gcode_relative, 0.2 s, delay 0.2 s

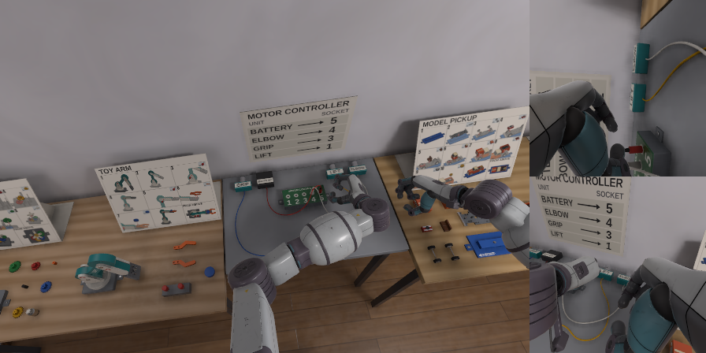R 591 -291 179, -3 45 -89, 100 8 1, 11, tips 24 36 133, 26 81 135, 9 55 93. L 733 -91 92, 43 65 -62, -88 46 -13, 11, tips 24 -36 133, 26 -80 135, 9 -54 93. Base. Camera 186 162 1077, 55 0 -83, -12 -99 -8

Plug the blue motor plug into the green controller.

T2 G91 G1 X-24.1 Y19.6 Z3.7 A-7.4 B3.0 C0.9 S10.8
